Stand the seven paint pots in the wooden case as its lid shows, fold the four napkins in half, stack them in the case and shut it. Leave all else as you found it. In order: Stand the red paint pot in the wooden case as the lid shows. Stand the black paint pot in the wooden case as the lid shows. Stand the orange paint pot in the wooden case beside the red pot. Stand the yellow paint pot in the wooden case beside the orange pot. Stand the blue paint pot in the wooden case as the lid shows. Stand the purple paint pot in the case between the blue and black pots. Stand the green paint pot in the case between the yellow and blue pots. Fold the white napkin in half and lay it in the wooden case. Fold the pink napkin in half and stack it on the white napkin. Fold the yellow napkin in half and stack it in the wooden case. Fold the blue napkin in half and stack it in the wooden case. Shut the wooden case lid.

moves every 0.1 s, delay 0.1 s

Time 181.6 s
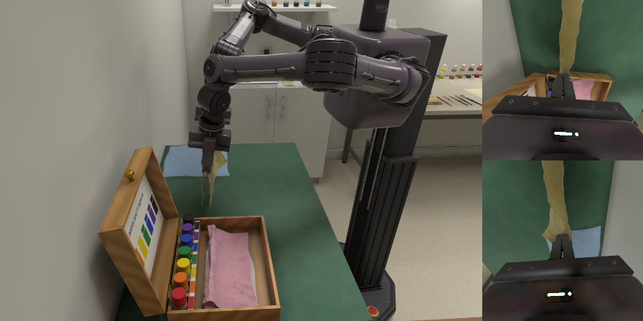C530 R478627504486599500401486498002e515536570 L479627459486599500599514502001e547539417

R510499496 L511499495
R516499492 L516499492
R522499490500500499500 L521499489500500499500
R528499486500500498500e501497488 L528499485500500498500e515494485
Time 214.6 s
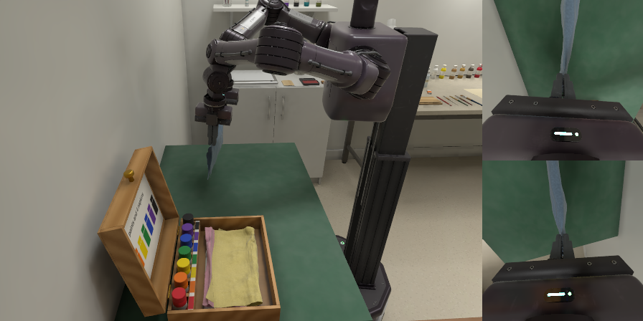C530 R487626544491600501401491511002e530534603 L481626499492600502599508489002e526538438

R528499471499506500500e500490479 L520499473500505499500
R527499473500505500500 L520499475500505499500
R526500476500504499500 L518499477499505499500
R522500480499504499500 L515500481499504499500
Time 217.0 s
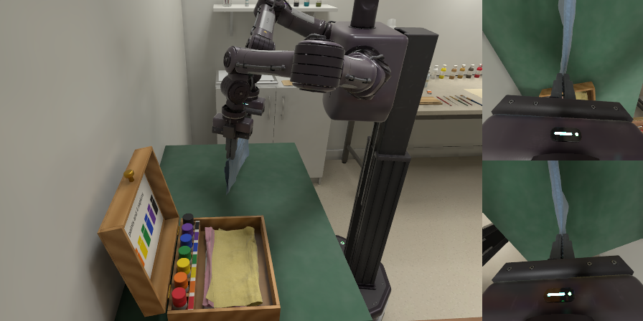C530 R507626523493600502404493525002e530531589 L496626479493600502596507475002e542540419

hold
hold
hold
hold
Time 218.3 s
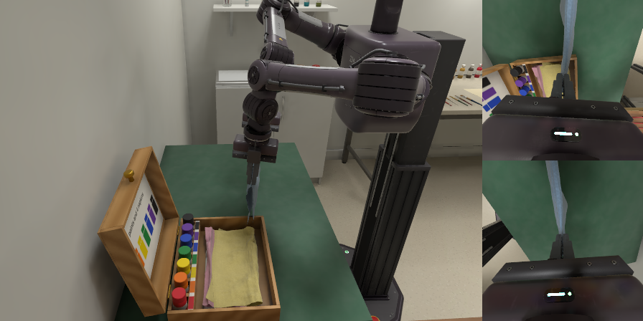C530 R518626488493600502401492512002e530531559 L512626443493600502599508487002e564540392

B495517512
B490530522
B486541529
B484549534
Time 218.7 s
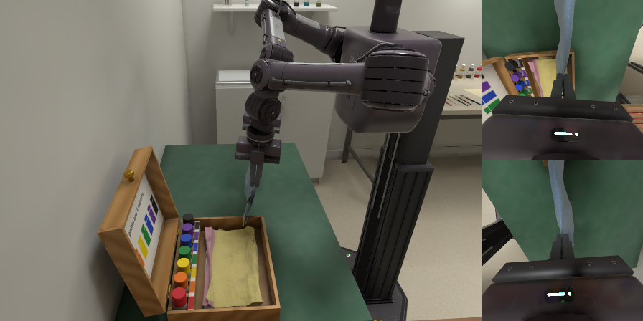C530 R519626483494600499401494509002e531531549 L515626438494600499599506490002e571540384

R503499497501500501500 B483551535
B483549533
B485542528
R499499506 B489533523
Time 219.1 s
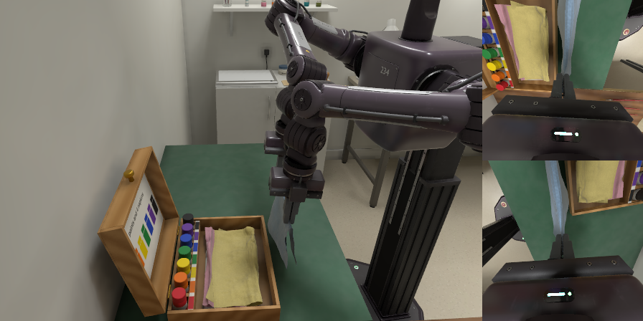C530 R533626447492600501400492499002e536531518 L533626402493600501600507501002e593540358

R500499504 B493523517
B496511509
hold
hold
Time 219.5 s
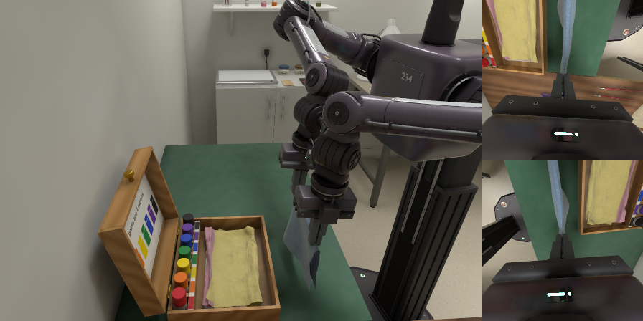C530 R540626432492600500400493493002e540531504 L543626387493600500600507507002e605540346

hold
hold
hold
hold
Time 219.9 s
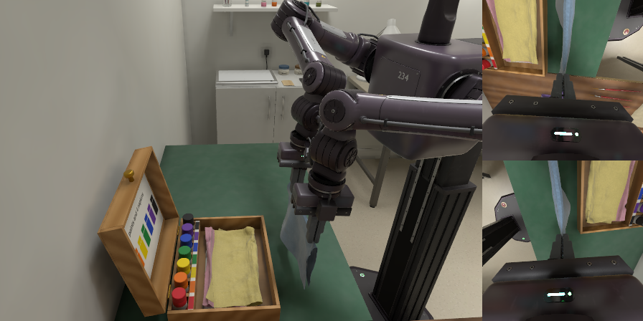C530 R539626434493600499400493494002e540531504 L542626389493600499600507506002e605540346

hold
hold
hold
hold
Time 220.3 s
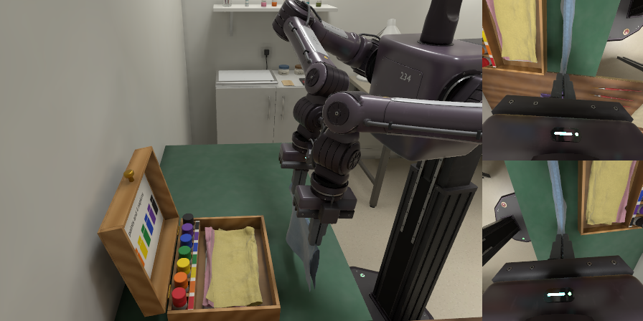C530 R540626433493600500400493493002e540531503 L543626388493600500600507506002e605540346

hold
hold
hold
hold
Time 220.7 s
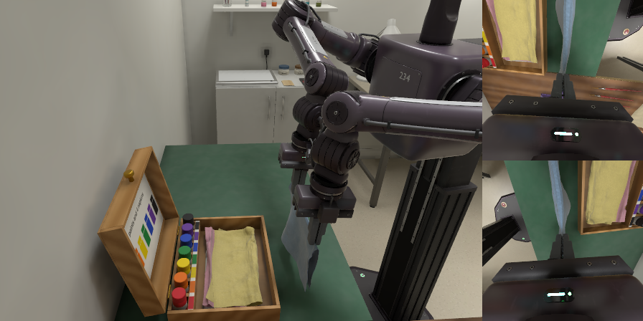C530 R540626433493600500400493494002e540531503 L543626388493600500600507506002e605540346

hold
hold
hold
hold
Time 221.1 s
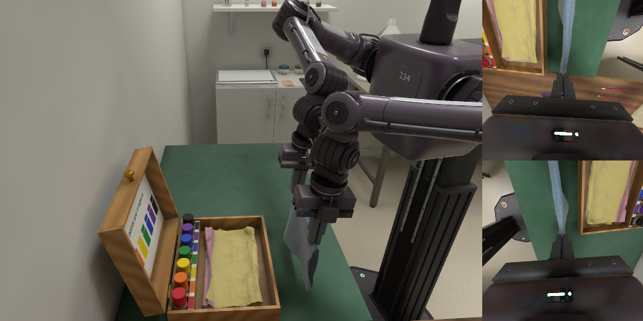C530 R540626434493600500400493494002e540531503 L543626388493600500600507506002e605540346

hold
hold
hold
hold
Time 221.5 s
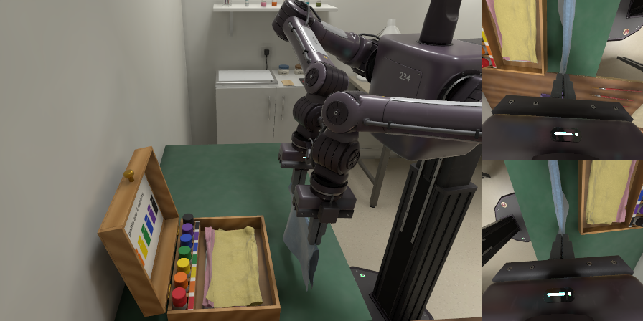C530 R540626433493600500400493494002e540531503 L543626388493600500600507506002e605540346

R498503501 L498503501
R495507500 L495507501
R491512500500500499500 L490512500500500499500
R487516500 L486515500
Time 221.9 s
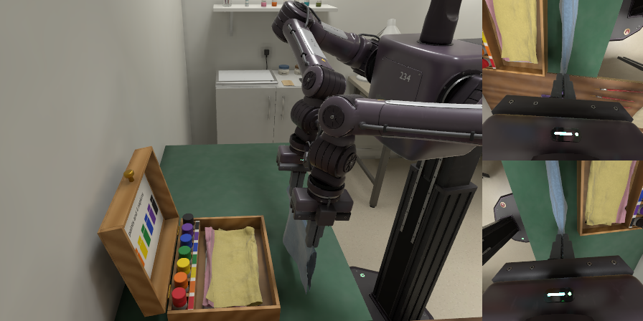C530 R538628433493600500400493493002e539532503 L541629388493600499600507506002e604541347

R483515500500501499500 L482514500
R480512500 L479511500500501500500
R477507500499500501500 L477507500
R475503500 L476503500499500502500
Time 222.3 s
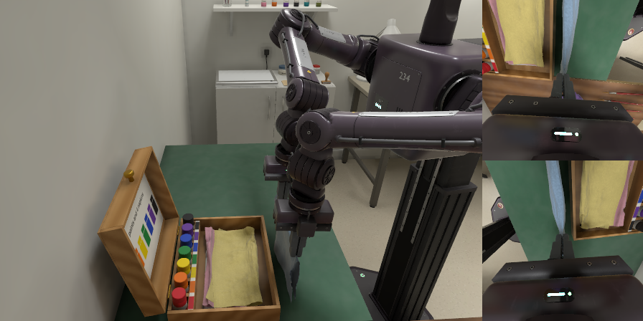C530 R530635432494600500400494494002e538536501 L532635387495600500600505506002e596542349

R475501500500500502500 L475501500
R475502500500500502500 L475501500500500502500e483498512
R475503500500500502500 L475503500500500502500
R476505501500500503500e501504493 L475504500500500503500
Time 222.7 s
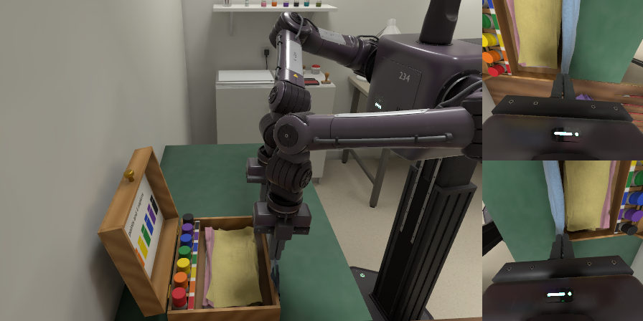C530 R518636432492600500400492494002e538538500 L521636387492600499600508506002e589542354

R477506500499500504500e501504493 L476506501500500504500
R477507500499500504500 L477507500499500505500
R478508501500500505500 L478508500499500505500
R478509501500500505500 L479508500500500504500
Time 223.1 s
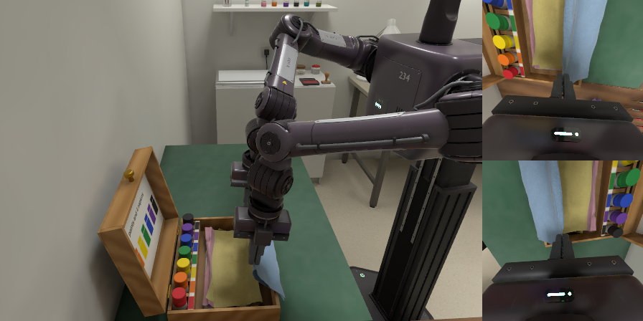C530 R507639431487599499401487494002e538540498 L510639386487599499599513505002e583544358

R481510500500500504500 L481509500500500504500
R483510500499500504500 L482510500500500505500
R484511501499500504500 L484511500500500505500
R485511501500500504500 L486511501499500504500
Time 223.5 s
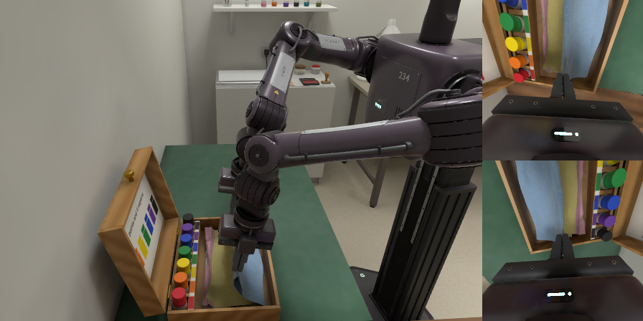C530 R498644430481598499402481494002e538544495 L501644385481598499598519505002e579547360

R486512501500500505500e499518494 L486512501499500504500
R487513501500500505500 L486512500500500504500
R488513501 L489512501500500503500
R490512501500500502500 L490511501
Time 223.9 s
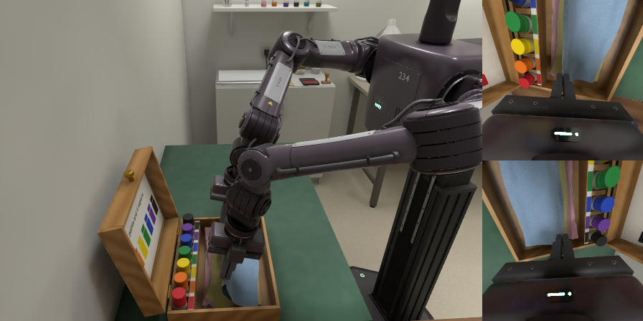C530 R492650430475597499403475494002e538550493 L494650385475597499597525505002e576551363

R492511501 L492512500
R493511501e499520497 L493512501500500501500
R493512501e500522495 L493512501
R494513502e503518492 L493511501
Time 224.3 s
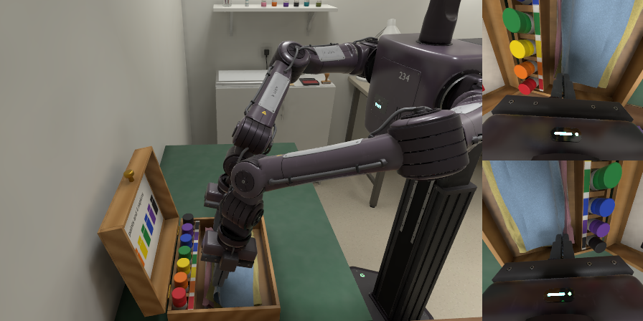C530 R488655430474597499404474495002e538556491 L490656385474597499596526505002e573555365

R495510501 L495510500
R496508501 L496508500
R498504501
R500500502499500500500 L500500501
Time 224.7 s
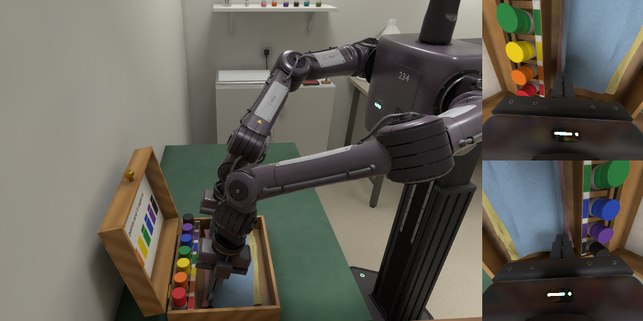C530 R485660430474597499404474494002e539561489 L488660385474597499597526505002e571558368

hold
hold
hold
hold
R502500501500500500526 L501499501500500500526
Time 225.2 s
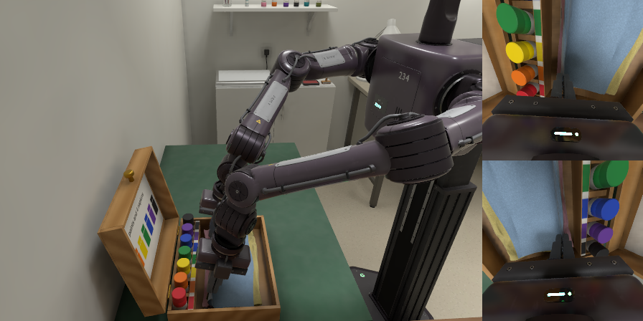C530 R485660430474597498404474495002e539561489 L487660385474597499596526505002e570558368

hold
hold
hold
hold
